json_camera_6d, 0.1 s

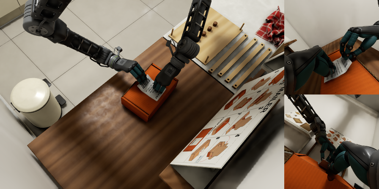R 7 -70 1118, 68 68 26, 45 -10 -89, 0, tips 15 38 124, 21 49 125, 4 50 125, -12 48 121. L 63 -32 1118, -29 53 79, 54 -60 60, 0, tips 14 -41 124, 22 -49 125, 4 -50 125, -12 -51 121. Base. Camera 1079, 5 -43 -90
{"right": {"position": [0.007, -0.070, 1.118], "rotation": [0.581, -0.723, 0.374, 0.446, -0.102, -0.889], "gripper": 0.000, "thumb": [0.015, 0.038, 0.124], "index": [0.021, 0.049, 0.125], "middle": [0.004, 0.050, 0.125], "ring": [-0.012, 0.048, 0.121]}, "left": {"position": [0.063, -0.032, 1.118], "rotation": [-0.792, -0.600, 0.114, 0.537, -0.596, 0.597], "gripper": 0.000, "thumb": [0.014, -0.041, 0.124], "index": [0.022, -0.049, 0.125], "middle": [0.004, -0.050, 0.125], "ring": [-0.012, -0.051, 0.121]}, "base": [0.000, 0.000, 0.000]}

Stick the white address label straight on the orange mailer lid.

{"right": {"position": [0.006, -0.071, 1.118], "rotation": [0.582, -0.722, 0.374, 0.445, -0.102, -0.890], "gripper": 0.000, "thumb": [0.016, 0.047, 0.121], "index": [0.020, 0.046, 0.123], "middle": [0.005, 0.047, 0.123], "ring": [-0.012, 0.046, 0.120]}, "left": {"position": [0.062, -0.031, 1.124], "rotation": [-0.791, -0.601, 0.116, 0.539, -0.596, 0.595], "gripper": 0.000, "thumb": [0.016, -0.058, 0.116], "index": [0.022, -0.042, 0.121], "middle": [0.005, -0.045, 0.122], "ring": [-0.012, -0.051, 0.121]}, "base": [0.000, 0.000, 0.000]}
